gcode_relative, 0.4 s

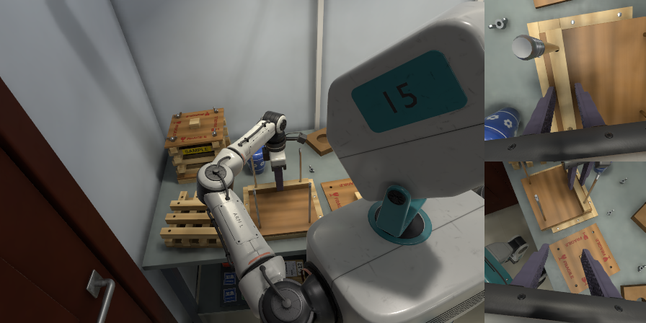R 314 -136 267, 30 24 -92, 63 -77 1, 60. L 532 21 73, -1 0 -100, -94 34 0, 36. Base. Camera -154 321 846, 73 -19 -66, -37 -92 -14

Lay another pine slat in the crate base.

T1 G91 G1 X70.8 Y-19.6 Z-38.3 A-1.0 B1.3 C-7.2 S60.3
T2 G91 G1 X-17.6 Y37.0 Z71.0 A0.0 B-0.1 C-1.0 S42.0
